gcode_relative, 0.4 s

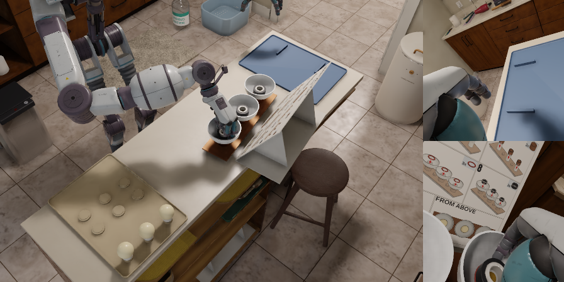R 783 93 88, -1 -1 -100, 100 -3 -1, 27, tips 23 26 153, 22 92 154, 9 54 88. L 382 612 195, 0 0 -100, -71 -71 0, 119, tips 22 22 148, 30 -138 149, 6 -138 150. Camera 1557 -551 1267, -50 38 -78, 60 80 0

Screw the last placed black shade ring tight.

T1 G91 G1 X-0.9 Y0.4 Z0.6 A0.3 B-0.3 C32.6 S24.9
T1 M100 (thumb) -1.0 -4.7 1.2
T1 M100 (index) -1.1 4.9 1.2
T1 M100 (middle) 0.0 0.8 5.9
T2 G91 G1 X0.1 Y-0.1 Z0.0
